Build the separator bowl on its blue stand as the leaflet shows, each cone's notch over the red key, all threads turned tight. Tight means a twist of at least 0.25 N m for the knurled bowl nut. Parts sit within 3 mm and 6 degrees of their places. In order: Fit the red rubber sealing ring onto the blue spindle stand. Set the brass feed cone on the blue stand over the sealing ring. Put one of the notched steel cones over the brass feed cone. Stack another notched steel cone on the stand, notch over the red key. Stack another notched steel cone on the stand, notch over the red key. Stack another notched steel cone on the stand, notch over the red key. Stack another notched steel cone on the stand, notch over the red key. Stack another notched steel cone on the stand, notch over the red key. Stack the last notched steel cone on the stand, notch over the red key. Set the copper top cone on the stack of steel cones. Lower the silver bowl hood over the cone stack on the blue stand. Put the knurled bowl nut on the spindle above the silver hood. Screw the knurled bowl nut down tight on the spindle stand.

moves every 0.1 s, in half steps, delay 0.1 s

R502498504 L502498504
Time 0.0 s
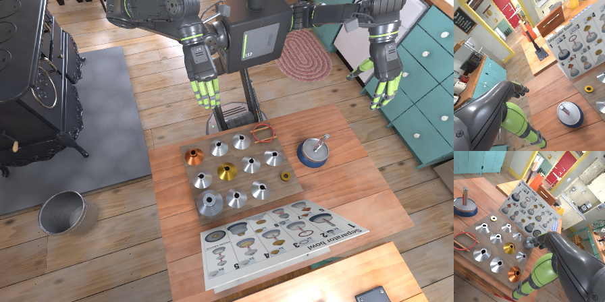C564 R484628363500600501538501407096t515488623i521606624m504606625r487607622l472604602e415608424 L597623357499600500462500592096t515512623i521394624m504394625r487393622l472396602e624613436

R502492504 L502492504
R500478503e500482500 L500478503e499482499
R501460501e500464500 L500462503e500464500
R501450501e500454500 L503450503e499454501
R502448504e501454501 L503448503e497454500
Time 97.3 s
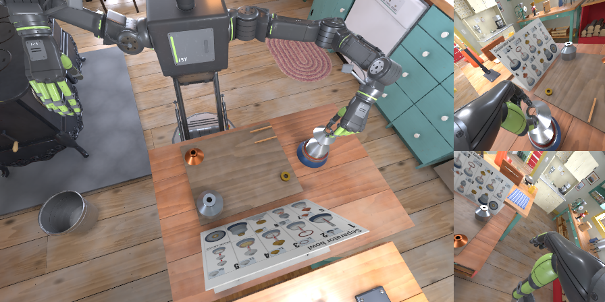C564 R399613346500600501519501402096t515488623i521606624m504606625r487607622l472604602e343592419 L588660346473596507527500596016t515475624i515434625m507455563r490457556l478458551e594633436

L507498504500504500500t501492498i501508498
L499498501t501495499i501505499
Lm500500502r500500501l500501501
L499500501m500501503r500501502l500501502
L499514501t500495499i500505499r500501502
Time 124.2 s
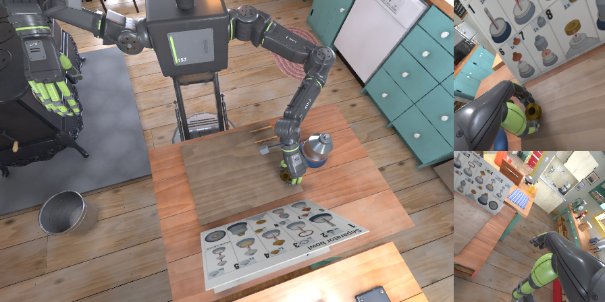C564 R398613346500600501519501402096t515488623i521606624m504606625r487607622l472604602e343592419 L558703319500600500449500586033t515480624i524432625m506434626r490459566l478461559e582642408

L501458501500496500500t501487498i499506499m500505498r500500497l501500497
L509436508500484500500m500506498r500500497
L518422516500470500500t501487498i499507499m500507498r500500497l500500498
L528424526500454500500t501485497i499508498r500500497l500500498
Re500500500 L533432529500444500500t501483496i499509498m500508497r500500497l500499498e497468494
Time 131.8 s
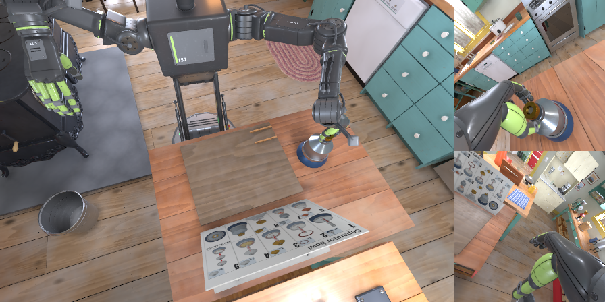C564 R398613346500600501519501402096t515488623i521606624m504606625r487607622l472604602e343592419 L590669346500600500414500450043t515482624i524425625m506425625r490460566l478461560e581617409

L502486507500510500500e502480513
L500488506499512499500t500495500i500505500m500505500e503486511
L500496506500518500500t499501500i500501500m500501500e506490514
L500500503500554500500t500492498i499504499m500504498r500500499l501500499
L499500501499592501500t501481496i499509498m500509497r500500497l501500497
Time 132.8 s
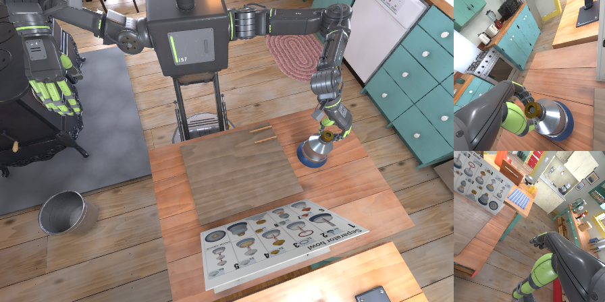C564 R399613346500600501519501402096t515488623i521606624m504606625r487607622l472604602e343592419 L590668347500600500415500553030t516476624i524430625m506431625r490460562l479461556e592620434

L493498499499600501500t501480494l500500498
L494496500499592501500t502482495i499512497m500509497r500499497l500499498
L494496500499588501500t502484496i499511497l500499498
L493496499497586500500t502485496i499510497m500508497
L496496499499584501500t502486497i499509498r500499499l500499499
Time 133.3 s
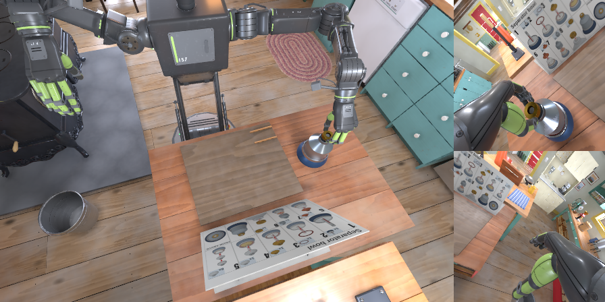C564 R399613346500600501519501402096t515488623i521606624m504606625r487607622l472604602e343592419 L591668347500600501491499600030t514476624i523430625m506431625r490460558l479460553e595626446

L496494499500584500500t503485496m500507498l500499499
L496494499499588499500t503482496i499509498m500508498r500499499e494504442
L497494500499600499500
L497494500500596500500
L496494499499558501500t501484496m500506498r499498499
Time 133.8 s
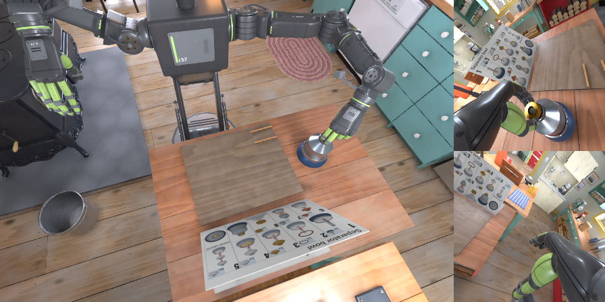C564 R399613346500600501519501402096t515488623i521606624m504606625r487607622l472604602e343592419 L590668346501600500569499573031t516476624i523430625m506432625r490458556l478458551e593627434

hold
Lt499485496i500507498m500504498
Lt498486496
Lt499491498i500505499m500503499
L497494500500494500500t501498500i499501500m500501500
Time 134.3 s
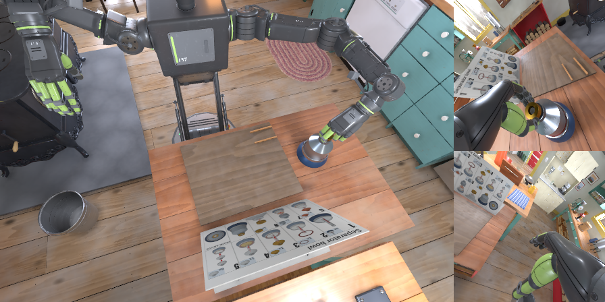C564 R399613346500600501519501402096t515488623i521606624m504606625r487607622l472604602e343592420 L590668346500600500585500553031t516477624i524431625m506432625r490457556l478458551e591627427

L496494502500478500500t501501500i499498500m500499500
L497496503501442499500t501503500i499496500m500496500
L497498503501410499500t501503500i500495500m500495500
L496498504500404500500
L496498504499410501500t500501500m500497500r500501502l500500501
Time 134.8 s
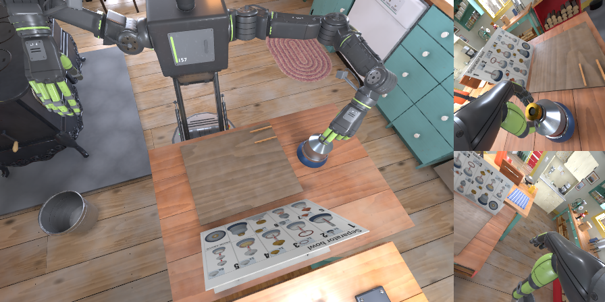C564 R399613346500600501519501402096t515488623i521606624m504606625r487607622l472604602e343592419 L590668346501600501558499582039t517481624i523427625m506429625r490457556l478458551e594628437

L497498503499412501500t499500500i500499500m500498500l500500503
L499500501500412500500m500498500r500502506l500501503
L499498501500414500500r500501504l501502505
L499500501500412500500t499499500r501503504l501501503
L500500500500408500500i501500500r500502503l500500503e495480468
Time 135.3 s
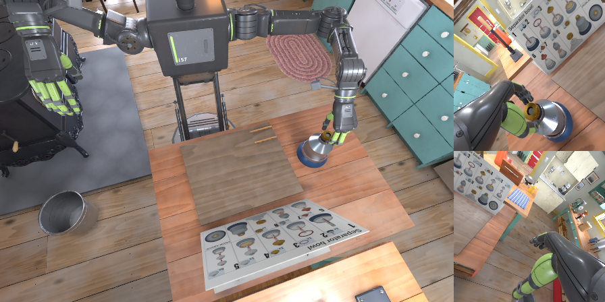C564 R398613346500600501519501402096t515488623i521606624m504606625r487607622l472604602e343592419 L590668347500600501478499598043t516482624i523425625m506425625r490459561l478460555e595628446

L501500501500402500500r500501503l500500502
L501496501500392500500
L501498501503386500500
L501498501503384500500r500499501l501500501e466472399
L501498501503382500500r500499501
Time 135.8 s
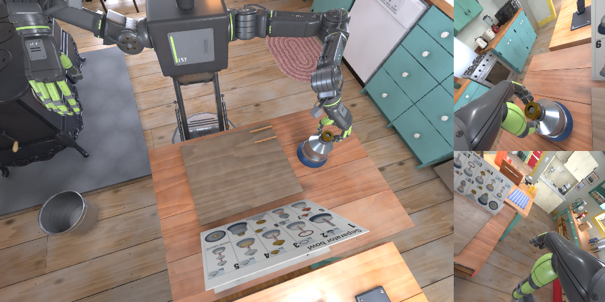C564 R398613346500600501519501402096t515488623i521606624m504606625r487607622l472604602e343592419 L590668347500600499408500539042t515482624i524425625m506425625r490461565l478460558e592623430

L500500503503382500500l500501501e449468403
L499500504503396500500r500500501e446458420
L500494503501440499500
L499496504500480500500
Ll501500500
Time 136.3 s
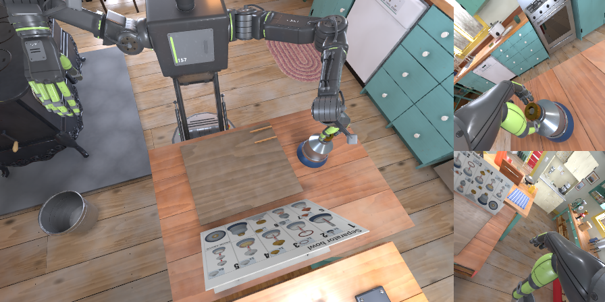C564 R398613345500600501519501402096t515488623i521606624m504606625r487607622l472604602e343592420 L590668346501600500413501451042t515482624i524425625m506425625r490460566l478461560e581615410

L502498504
hold
Lt500497500i500502500m500502500
L500498500501504501500t500495500i500505500m500505500
L500498503500508500500t500495500
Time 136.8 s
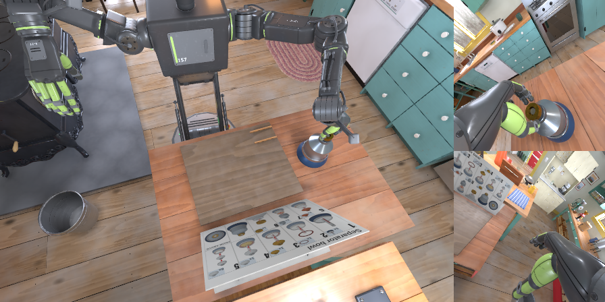C564 R398613346500600501519501402096t515488623i521606624m504606625r487607622l472604602e343592420 L590668347500600500414500450041t515481624i524426625m506425625r490460566l479461560e581615410

L500498503500512500500t499500500i500505500m500505500
L502498504500514500500t500495499i499502500m500501500r500500499
L502498504500542500500t501482496i499507499m500506498r500500497l500500498e517492532
L499498501499582501500t502470491i498512497m500510496
L499498501499608501500t502471491m500511496r500500497l501500497
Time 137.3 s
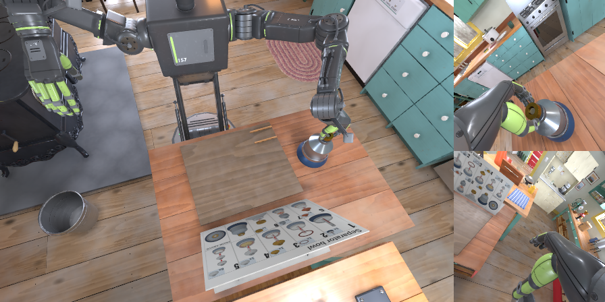C564 R398613346500600501519501402096t515488623i521606624m504606625r487607622l472604602e343592420 L590668347500600500406500467032t516478624i524431625m506431625r490460565l479461559e583615414

L500498503497616500500i498514496m500512496r500500497e543522595
L499498501497616500500t501477493i499513496m500511496r500500497l501499497
L497498500499616501500t500480494i499511497m500509497r500500497
L494498500499608499500t500483496i499509498m500508498r500500497l500500498
L494498500497600500500t500485496i499508498m500507498r500499497l500500498e512524558
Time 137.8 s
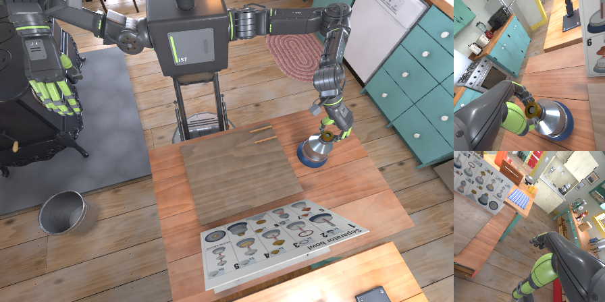C564 R399613346500600501519501402096t515488623i521606624m504606625r487607622l472604602e343592419 L591668347500600501424499565030t516475624i524431625m506431625r490460560l479460555e593621437

L494498500499594501500t500487497m500506498l500500498
L496498499499588501500t501488497i499507498l500499498
L496498499497586500500m500507498r499499499
L497496500497586500500t502487497l500499499
L497496500497584500500t503483496i499508499m500508498r500499499l500499499
